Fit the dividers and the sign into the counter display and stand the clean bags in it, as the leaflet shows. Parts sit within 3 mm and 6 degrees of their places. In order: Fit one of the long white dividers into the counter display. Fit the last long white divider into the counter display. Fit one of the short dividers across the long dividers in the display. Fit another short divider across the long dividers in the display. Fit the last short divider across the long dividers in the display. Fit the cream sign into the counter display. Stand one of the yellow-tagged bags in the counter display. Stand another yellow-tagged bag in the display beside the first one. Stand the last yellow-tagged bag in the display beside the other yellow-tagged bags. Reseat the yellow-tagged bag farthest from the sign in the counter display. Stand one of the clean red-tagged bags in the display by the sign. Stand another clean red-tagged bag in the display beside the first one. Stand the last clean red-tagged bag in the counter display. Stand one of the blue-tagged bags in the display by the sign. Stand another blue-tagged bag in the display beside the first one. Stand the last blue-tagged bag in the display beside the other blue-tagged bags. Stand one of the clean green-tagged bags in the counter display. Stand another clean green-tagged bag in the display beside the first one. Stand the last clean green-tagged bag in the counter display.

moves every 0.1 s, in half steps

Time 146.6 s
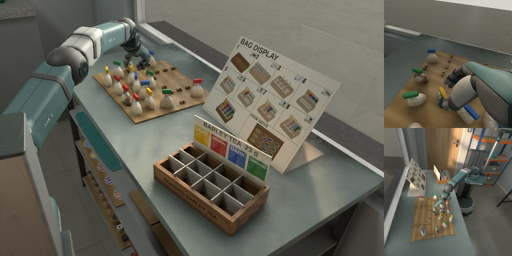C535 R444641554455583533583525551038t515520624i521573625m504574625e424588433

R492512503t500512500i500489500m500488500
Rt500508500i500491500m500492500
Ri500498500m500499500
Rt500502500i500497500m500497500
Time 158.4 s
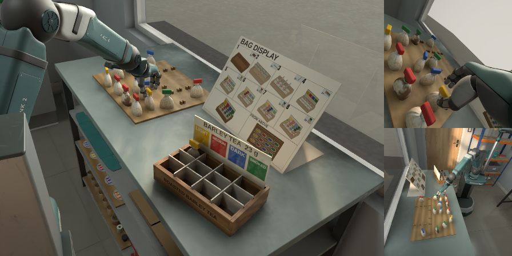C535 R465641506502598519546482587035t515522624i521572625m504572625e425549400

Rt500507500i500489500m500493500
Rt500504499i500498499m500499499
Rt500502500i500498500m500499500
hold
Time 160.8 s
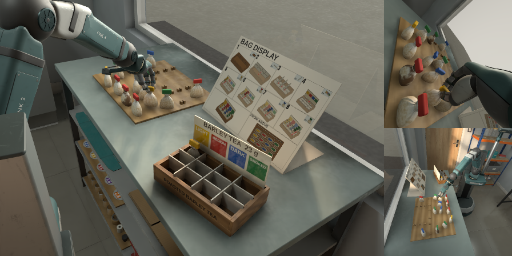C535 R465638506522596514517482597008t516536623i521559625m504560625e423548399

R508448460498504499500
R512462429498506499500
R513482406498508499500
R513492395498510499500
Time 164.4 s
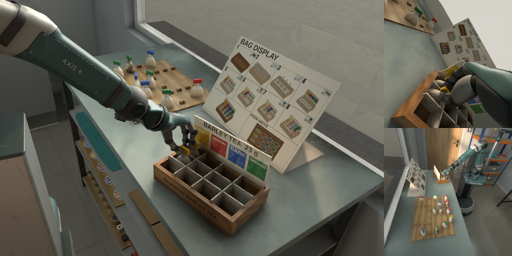C535 R497639421525597496566486574014t515533623i521562625m504563625e413534360

Rt500497501
Rt500497501
hold
R498498499t500493500i500507500m500507500
R496482500t500490500i500511500m500511500
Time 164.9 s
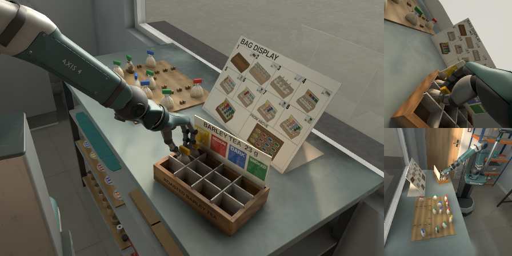C535 R497638420525597496566486574024t515527624i521566625m504567625e413534360

R491462501500498500500
R491446501
R496436505
R500430522503500503500
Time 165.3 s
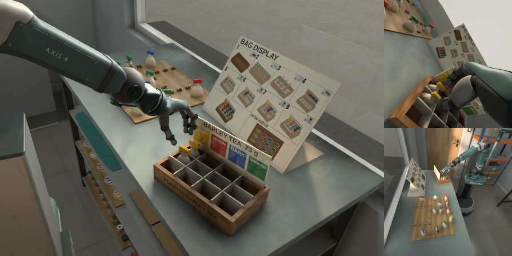C535 R496628421525597497565486575038t515521624i521574625m504574625e406533355

R502434546506500507500
R502464574510500508500
R499494597513500510500
R490508606514498512500
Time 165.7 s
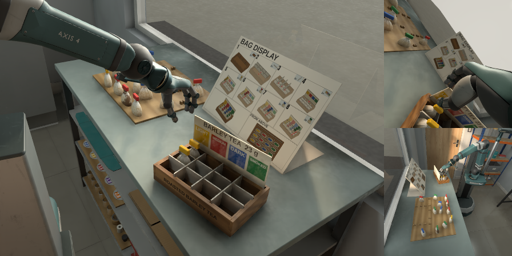C535 R496620438518598504566485574039t515520624i521574625m504574625e409534358

R484510610514498512500
R479510608514498512500
R472512608514498512500
R467510605514500514500
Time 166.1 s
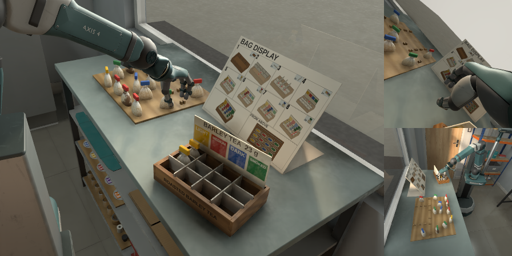C535 R491622461508599513567485573039t515520624i521574625m504574625e418535369

R462510606512498514500
R457510603512498514500
R454510600512498514500
R448510598512498514500
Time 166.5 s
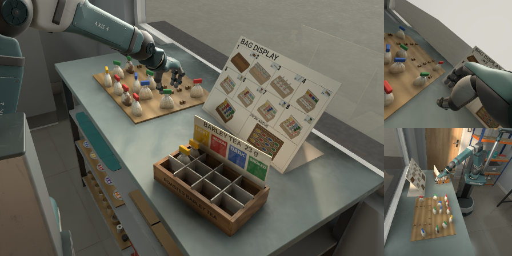C535 R482624482498598520568486572039t515520624i521574625m504574625e422539380

R445510596510498513500
R441510595509498515500
R437510593509498515500
R434510590509498515500
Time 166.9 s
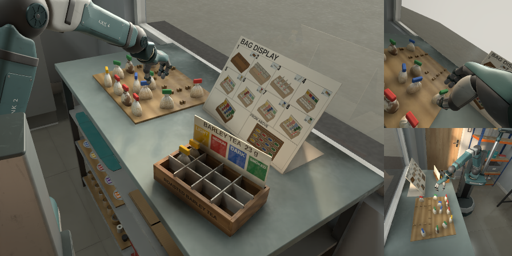C535 R472626500489596525568489572039t515520624i521574625m504574625e424544392

R432508586507498514500
R427508582507498514500
R424508579507498514500
R422508578507498514500
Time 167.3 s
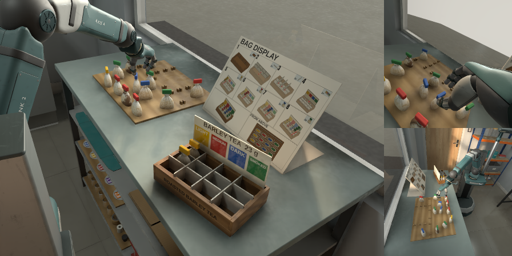C535 R454627520478593529568493573039t515520624i521574625m504574625e422549402

R421508575505498513500
R418510572505498515500
R415508569505498515500
R413508563505498513500
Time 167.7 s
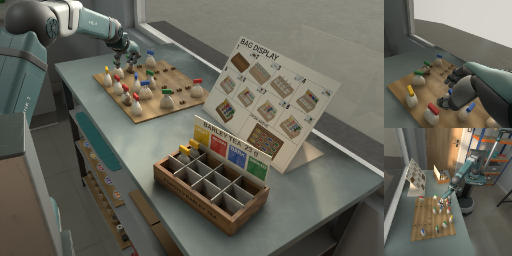C535 R437629535468589531568498574039t515520624i521574625m504574625e419557412

R417506559504498512500
R434504544502500510500
R454504528501500507500
R474502515
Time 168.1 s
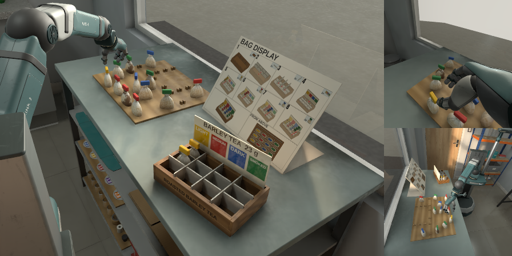C535 R424630544462587532567502574039t515520624i521574625m504574625e415562418

R491500505502500501500
hold
hold
R496512505499502502500
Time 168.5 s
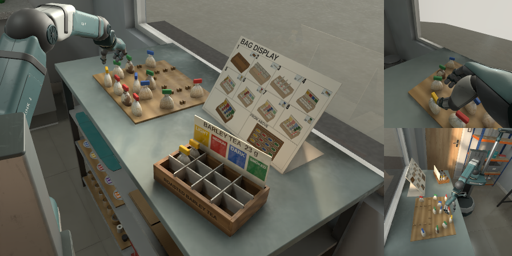C535 R424630544462587533567501574039t515520624i521574625m504574625e415563419

R492526510496502505500
R486540514494502504500
R482546516496500505500
R483540515
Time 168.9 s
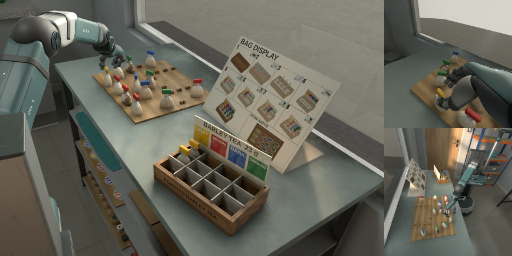C535 R421638546460586530568506573039t515520624i521574625m504574625e414568423

R489528511t500506500i500496500m500495500
R494514504500498500500t500511500i500489500m500489500
Rm500489500
R500500500500500500500t500504500i500494500m500495500
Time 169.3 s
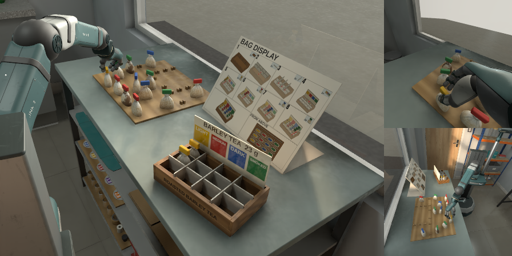C535 R419642548459586530567506574020t515530624i521564625m504564625e414570425

Rt500503500i500496500m500496500
Rt501502499i500499500m500499500
Rt500502500i500498500m500498500
Rt500503499
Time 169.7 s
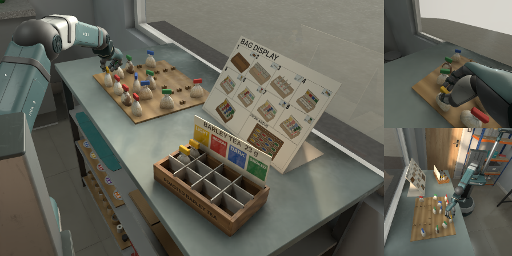C535 R419642548459586530567506574016t515532624i521562625m504562625e414570425

R500498500501498498500t500498500i500501500m500501500
R498498499501490492500t500503500i500498500m500499500
R498498499501482483500t500498500i500501500m500501500
R496498500502470470500t500503500i500498500m500499500
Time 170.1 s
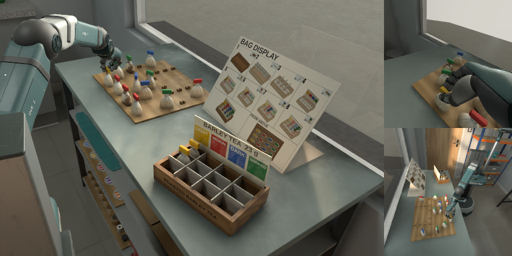C535 R419641548465590527560500580015t515532624i521562625m504562625e414570425

R493498501501460461500t501505498i500496499m500498499
R492498503495456459500t501506499
R492500503489454459500
R492502503489454459500m500499500
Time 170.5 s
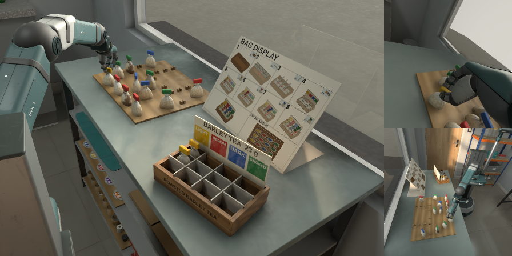C535 R419642548487598514529490595009t516536623i521560625m504560624e413572426

R491502501491452459500
R492502499494454458500t500501500
R494502500497456460500i500499500
R494502500500464470500t499499500
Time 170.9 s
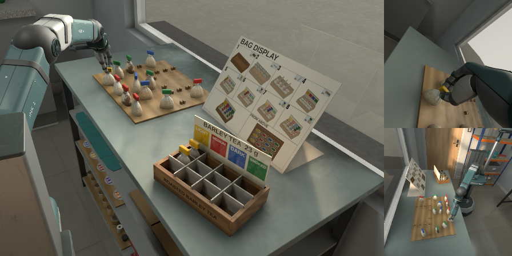C535 R418642548512599511493490599009t516536624i521560625m504560624e411574427

R494502500500476478500t500501500m500499500
R496502498500488489500t500503499i500497499
hold
Rm500499500
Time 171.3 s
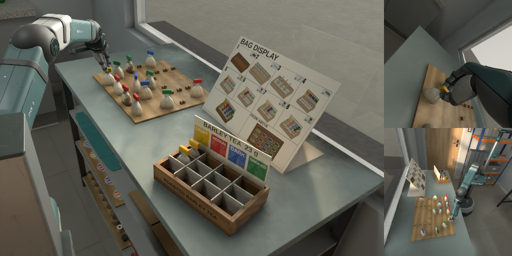C535 R418642547518598512484491598008t516536623i521559625m504559624e411573427

Rt500503499
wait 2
R500480500
R500458500
R500432500
